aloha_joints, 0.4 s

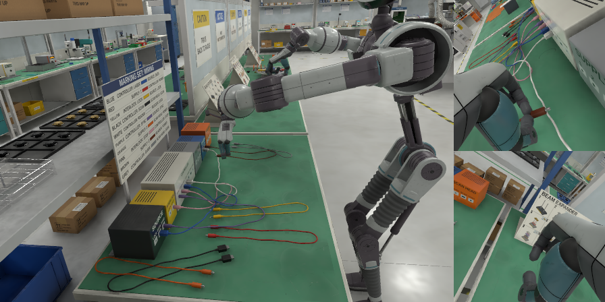R joints 135 106 -107 134 68 -73 41, 477 -497 310, 0 0 -100, 99 -17 0, 10, tips 25 36 133, 26 80 135, 9 54 93. L joints 100 14 -104 79 74 -107 164, 719 37 54, 0 -1 -100, 12 -99 1, 0, tips 24 -46 133, 28 -66 135, 9 -56 80. Torso joints 509. Base. Camera 501 1360 675, 14 -90 -40, -99 -13 -5
[1.741, 0.243, -1.817, 1.373, 1.294, -1.875, 2.856, 0.00, 0.024, -0.046, 0.133, 0.028, -0.066, 0.135, 0.009, -0.056, 0.080, 2.363, 1.844, -1.865, 2.344, 1.179, -1.269, 0.709, 0.09, 0.025, 0.036, 0.133, 0.026, 0.080, 0.135, 0.009, 0.054, 0.093, 0.509, 0.000, 0.000, 0.000]

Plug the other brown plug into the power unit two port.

[1.750, 0.243, -1.835, 1.346, 1.326, -1.868, 2.871, 0.00, 0.025, -0.049, 0.132, 0.028, -0.064, 0.134, 0.009, -0.056, 0.079, 2.361, 1.843, -1.869, 2.342, 1.176, -1.267, 0.710, 0.09, 0.025, 0.036, 0.134, 0.026, 0.080, 0.135, 0.008, 0.055, 0.093, 0.510, 0.000, 0.000, 0.000]
